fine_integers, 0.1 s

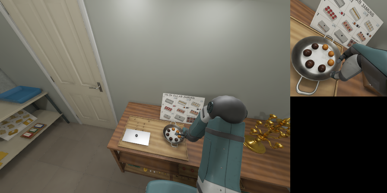R 511 -22 103, -3 10 -99, 97 -23 -5, 19, tips 15 23 124, 16 70 125, 6 43 74. Base. Camera 24 191 890, 76 16 -63, 21 -98 0
51124,-2169,10346,-23851,-18906,-665,1903,1549,2290,12446,1554,7046,12507,612,4340,7407,0,0,0

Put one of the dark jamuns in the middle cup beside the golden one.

51130,-1395,10190,-23699,-19017,-721,1898,1537,2305,12445,1538,7041,12502,613,4351,7406,9,0,5
